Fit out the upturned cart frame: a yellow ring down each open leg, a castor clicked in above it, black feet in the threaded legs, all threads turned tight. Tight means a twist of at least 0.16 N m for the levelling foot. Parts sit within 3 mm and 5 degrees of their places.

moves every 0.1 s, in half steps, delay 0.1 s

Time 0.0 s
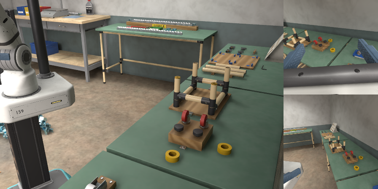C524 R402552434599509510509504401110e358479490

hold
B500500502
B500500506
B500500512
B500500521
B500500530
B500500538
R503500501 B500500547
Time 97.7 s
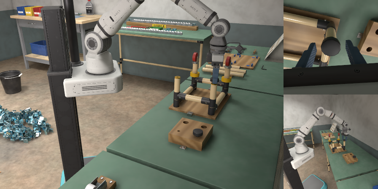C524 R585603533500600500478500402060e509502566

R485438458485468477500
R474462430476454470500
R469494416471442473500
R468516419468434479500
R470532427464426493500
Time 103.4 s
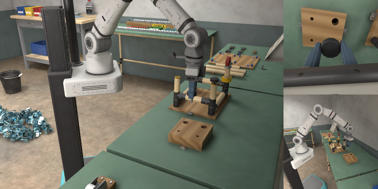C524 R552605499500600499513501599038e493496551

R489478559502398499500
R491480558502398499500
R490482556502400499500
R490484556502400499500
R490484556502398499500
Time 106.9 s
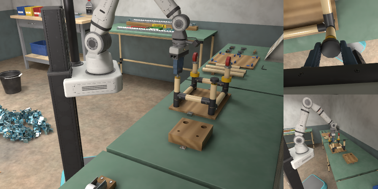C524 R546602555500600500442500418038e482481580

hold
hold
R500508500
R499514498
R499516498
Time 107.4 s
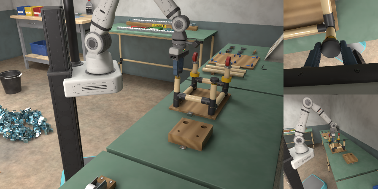C524 R546604555500600500442500418038e484481580

R500512500500508500500
R501506497498546501500
R501506497498590501500
R501506497498612501500
R501506497497618502500
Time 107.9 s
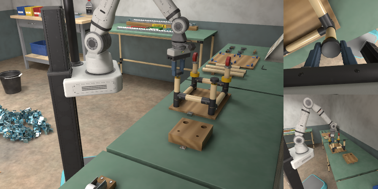C524 R546605555500600501414501449038e484482579

R501506497497618502500
R502506499497618504500
R502506499497618504500
R502506499499618503500
R502506499499618503500
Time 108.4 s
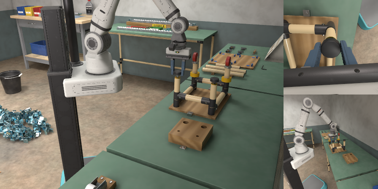C524 R546605555501600500412501548038e484481580

R502506499499618503500
R502506499499618503500
R502506499501618502500
R502506499500618500500
R502506499500618500500
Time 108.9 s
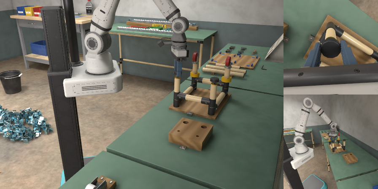C524 R546605555500600500508500600038e484481580

R502506499498618501500
R502506499498618501500
R502506499498618501500
R502506499498618501500
R502506499498618501500
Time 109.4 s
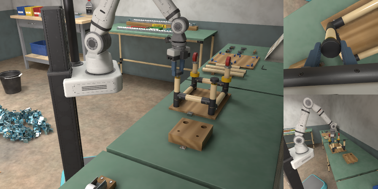C524 R546605555501600500585499553038e484481580

R502506499499618503500
R501506497499618503500
R501506497497618504500
R501506497497618504500
R501506497499618503500
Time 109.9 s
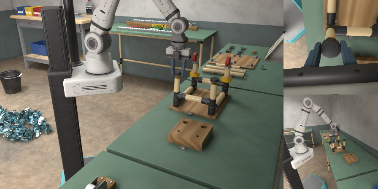C524 R546605555501600500588499453038e484481580

R501506497499618503500
R501506497499618503500
R501506497501618502500
R501506497501612502500
R501506497501572502500
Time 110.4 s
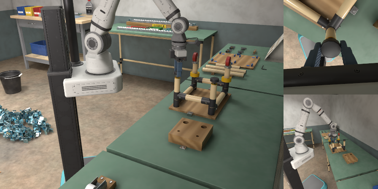C524 R546605555500600499495499400038e484482580

R501506497500530500500
hold
hold
R501504497500454500510
R500502500502408499509
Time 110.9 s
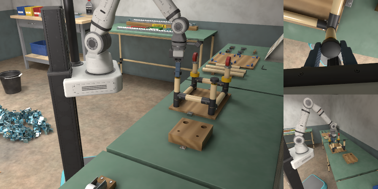C524 R546605555500600500484500401038e484482579

R500502500502384499500
R498498501502382499500
R498496501500382500500
R500498500502384499500
R500500500502384499500
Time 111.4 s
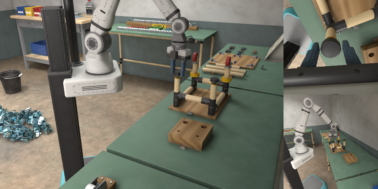C524 R546605555500600499576499435047e484481580

R500500500502384499500
R500500500500384500500
R500500500500384500500
R500500500502382499500
R500498500503382501500
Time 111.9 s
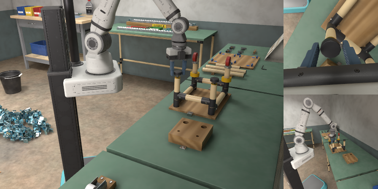C524 R546605555500600500590500543047e484481580

R499498498500384500500
R500500500500384500500
R498500501502384499500
R500500500502384499500
R500500500502384499500
